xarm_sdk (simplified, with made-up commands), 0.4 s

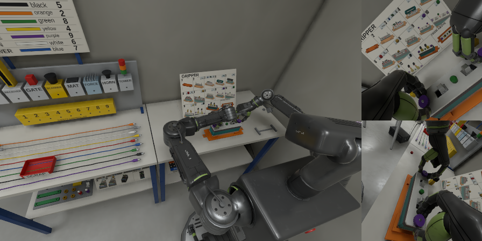R 518 -222 94, -1 -1 -100, 26 97 -1, 27, tips 14 25 123, 23 67 125, 5 67 125, -10 42 56, -22 42 51. L 519 -50 96, 1 1 -100, -100 8 0, 24, tips 15 -26 124, 22 -65 125, 6 -65 124, -10 -43 56, -22 -42 51. Base. Camera -40 387 815, 65 -24 -72, -29 -96 7
right.set_servo_cartesian([517.7, -221.6, 94.4, -179.2, -0.6, 165.1])
right.set_gripper_position(235)
right.move_thumb(14.3, 25.5, 123.5)
right.move_index(23.4, 66.9, 124.9)
right.move_middle(5.2, 67.1, 124.9)
right.move_ring(-10.3, 42.0, 56.3)
right.move_little(-22.0, 41.6, 50.9)
left.set_servo_cartesian([519.2, -50.1, 95.7, -179.7, 0.5, -94.6])
left.set_gripper_position(213)
left.move_thumb(15.2, -26.2, 124.1)
left.move_index(22.4, -65.3, 124.8)
left.move_middle(5.7, -65.4, 124.5)
left.move_ring(-10.1, -43.0, 56.0)
left.move_little(-21.9, -41.6, 51.1)
base.move(0.0, 0.0, 0.0)

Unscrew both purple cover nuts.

right.set_servo_cartesian([517.5, -221.0, 94.1, -179.1, -0.2, 123.0])
right.set_gripper_position(231)
right.move_thumb(15.3, 25.5, 124.5)
right.move_index(23.3, 66.7, 124.9)
right.move_middle(6.2, 67.1, 124.9)
right.move_ring(-10.3, 41.2, 61.3)
right.move_little(-21.2, 40.1, 55.8)
left.set_servo_cartesian([519.6, -48.6, 95.9, -179.8, 0.4, -137.3])
left.set_gripper_position(203)
left.move_thumb(14.3, -26.5, 123.8)
left.move_index(23.4, -65.3, 124.8)
left.move_middle(5.7, -65.3, 124.4)
left.move_ring(-10.2, -43.3, 55.8)
left.move_little(-21.3, -40.8, 51.7)
